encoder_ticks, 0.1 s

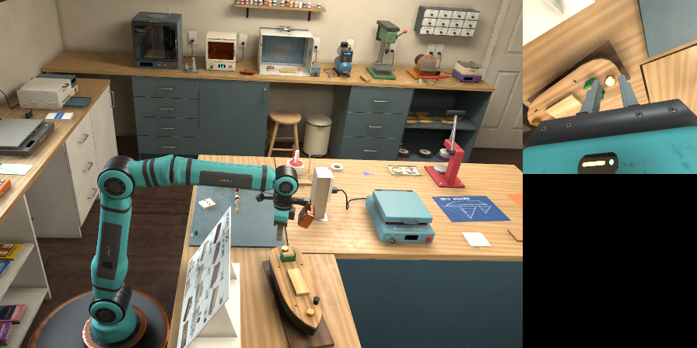R joints 2 5 88 0 87 7, 706 -24 164, 0 -1 -100, 16 99 -1, 32. Base. Camera 537 -1240 1127, 6 86 -51, 100 -4 6
2070,2100,3048,2044,3042,2128,32,0,0,2048

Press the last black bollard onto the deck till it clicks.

1992,2069,3085,2048,3037,2207,32,0,0,2048
